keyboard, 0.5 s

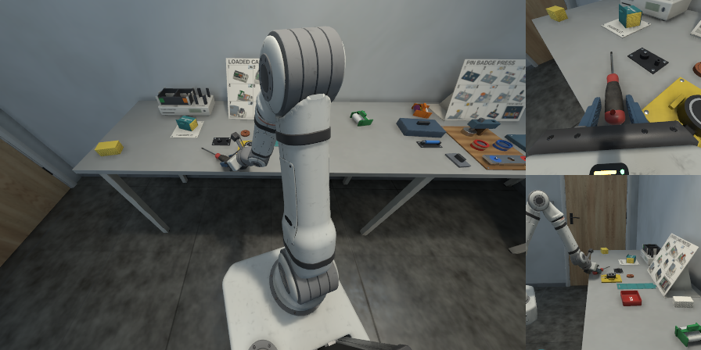R -156 548 547, -66 59 47, 57 -1 82, 45. Base. Camera 567, 0 76 65, 100 0 0

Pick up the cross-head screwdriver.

> r5 x45
